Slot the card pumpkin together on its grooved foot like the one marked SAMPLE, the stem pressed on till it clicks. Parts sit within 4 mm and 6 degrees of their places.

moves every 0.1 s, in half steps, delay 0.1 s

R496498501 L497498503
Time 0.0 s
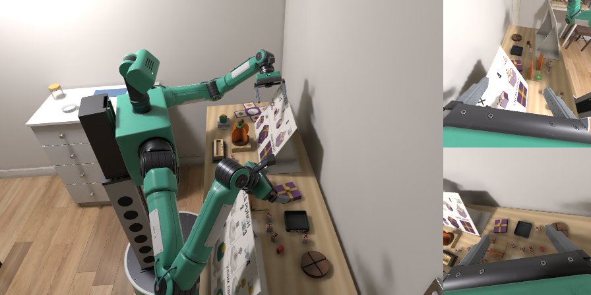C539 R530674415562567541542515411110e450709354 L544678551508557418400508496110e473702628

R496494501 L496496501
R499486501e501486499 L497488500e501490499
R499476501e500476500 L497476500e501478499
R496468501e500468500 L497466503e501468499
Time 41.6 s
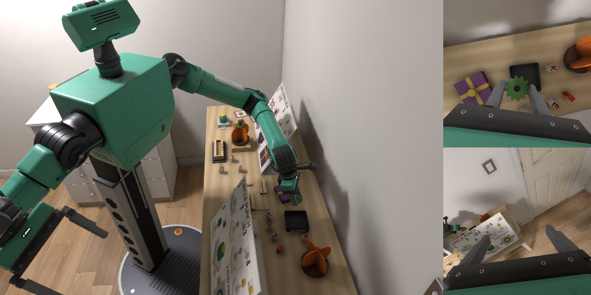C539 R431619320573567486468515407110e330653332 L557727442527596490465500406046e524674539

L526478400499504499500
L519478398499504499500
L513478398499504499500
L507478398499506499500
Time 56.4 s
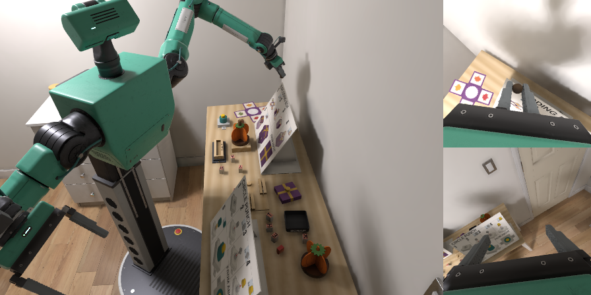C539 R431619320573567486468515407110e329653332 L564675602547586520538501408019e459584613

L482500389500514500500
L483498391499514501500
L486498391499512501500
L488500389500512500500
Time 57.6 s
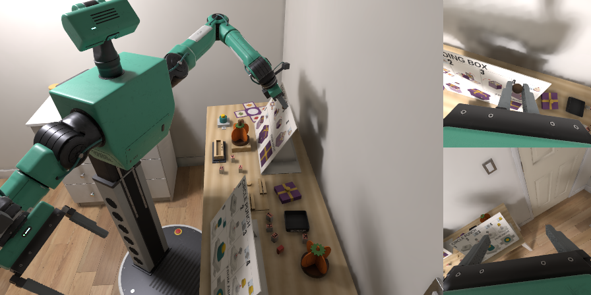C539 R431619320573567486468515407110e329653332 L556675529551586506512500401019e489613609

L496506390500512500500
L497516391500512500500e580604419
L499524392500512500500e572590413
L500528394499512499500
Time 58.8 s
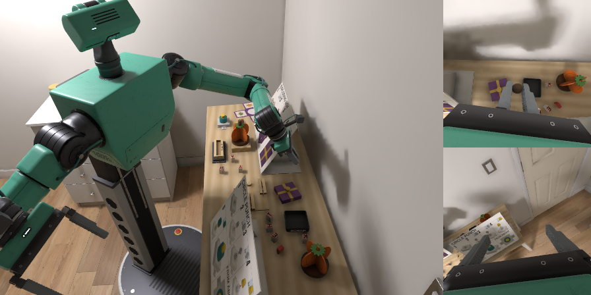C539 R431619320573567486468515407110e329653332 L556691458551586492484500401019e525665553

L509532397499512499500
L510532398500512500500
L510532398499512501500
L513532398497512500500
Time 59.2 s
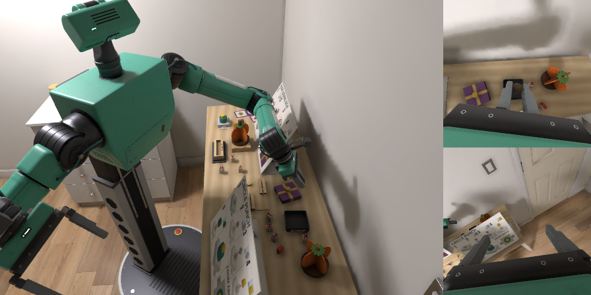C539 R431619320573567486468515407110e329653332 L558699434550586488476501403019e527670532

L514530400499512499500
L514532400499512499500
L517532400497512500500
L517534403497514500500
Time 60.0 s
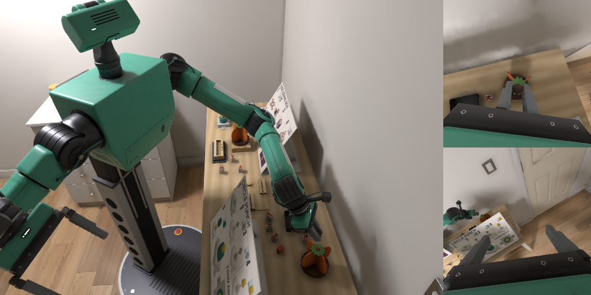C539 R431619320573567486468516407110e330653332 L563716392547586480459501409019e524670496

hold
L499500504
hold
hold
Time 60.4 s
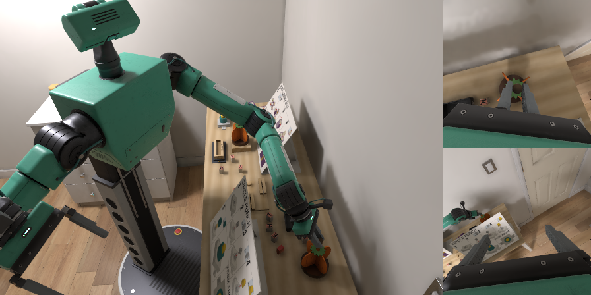C539 R431619320573567486468515407110e330653332 L564719390547586478457500410019e524670495

hold
L500498506
L501498507
hold
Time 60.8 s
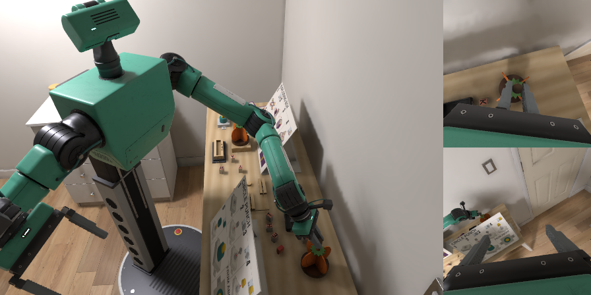C539 R431619320573567486468516407110e329653332 L564720390547586478457500410019e524670495

hold
hold
L499500504
L499504504
L500508503
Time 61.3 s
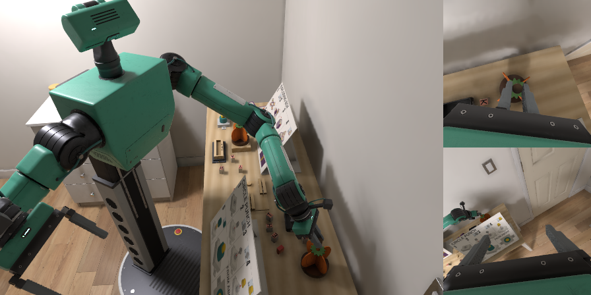C539 R431619320573567486468516407110e330653332 L564720391547586478457500410019e524670495

L500510503
L499510504
L499510504
L500508503
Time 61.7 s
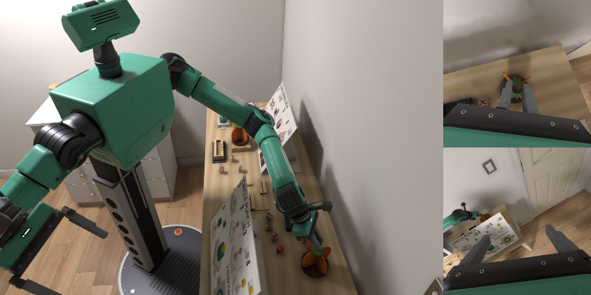C539 R431619320573567486468516407110e330653332 L564723391547586478457500410019e523671495

L499508501
L499510501
L497510503
L499508504
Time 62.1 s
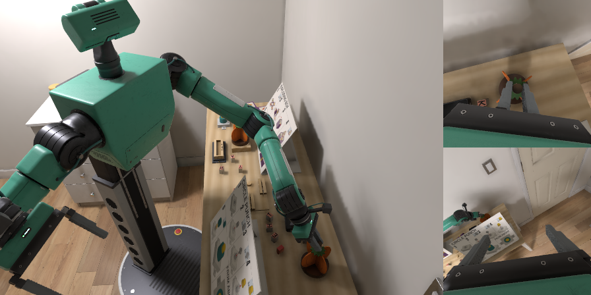C539 R431619320573567486468516407110e330653332 L564725391547586478457500410019e523671495

L500508503
L500510503
L499514504
L499520504
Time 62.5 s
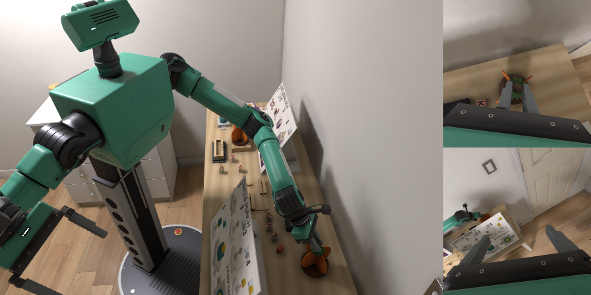C539 R430619320573567486468515407110e330653332 L564726391547585478457500410019e522672495

L501524504
L501524504
hold
L500498503500500500500
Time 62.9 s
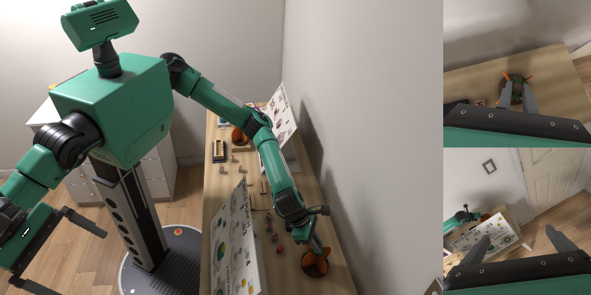C539 R430619320573567486468516407110e329653332 L564727390548585477457500410019e522673494

L500498503501500501500
hold
hold
hold
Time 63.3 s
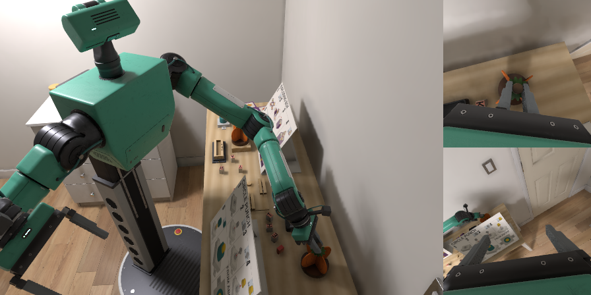C539 R431619320573567486468516407110e330653332 L564727390547585478457500410019e522672494

hold
L499500504501500501523
hold
hold
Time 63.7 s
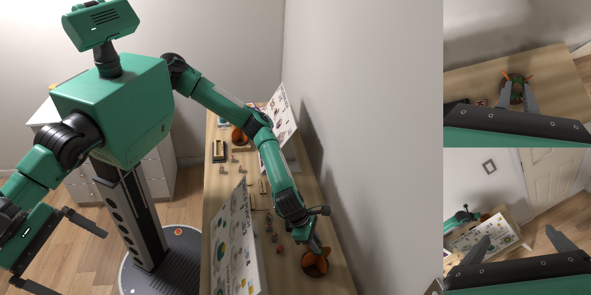C539 R431619320573567486468516407110e330653332 L564728391547586478457500410033e522672494

L500496503
L499488504
L493468507
L483448511
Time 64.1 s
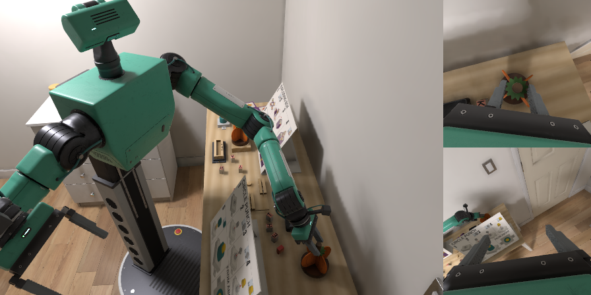C539 R431619320573567486468516407110e330653332 L564726391547586478457500410042e522672495

R499498504 L466434516
L454430522
L449432525
L452438525500500500538
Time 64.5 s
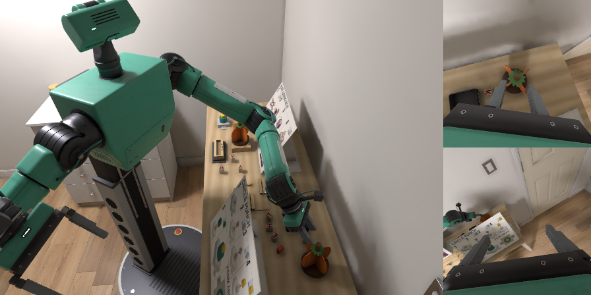C539 R431619320573567486468516407110e330653332 L556712394547585478457500410042e525669499

L459450521
L470464515
L484482510
hold
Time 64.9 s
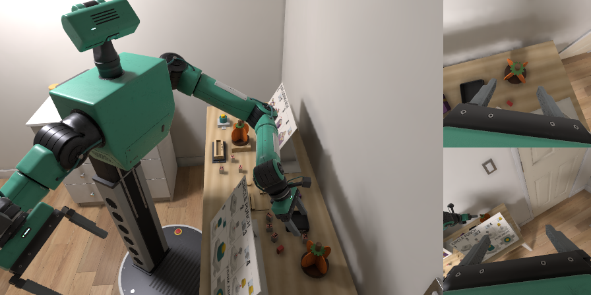C539 R431619320573567486468516407110e329653332 L548702398547585478457500410080e527668503

hold
hold
hold
hold
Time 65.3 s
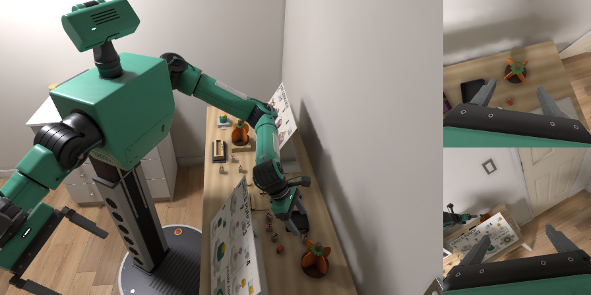C539 R431619320573567486468516407110e330653332 L548703398547586478457500410080e527667503

hold
hold
hold
hold
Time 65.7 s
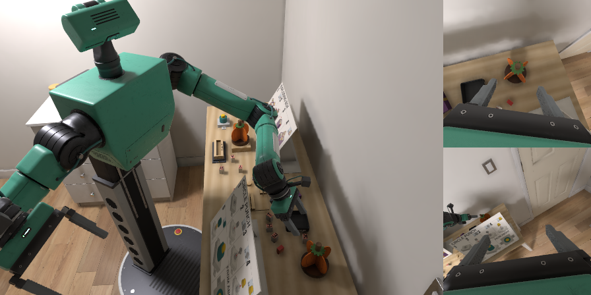C539 R431619320573567486468516407110e330653332 L548703398547586478457500410080e527667503

done
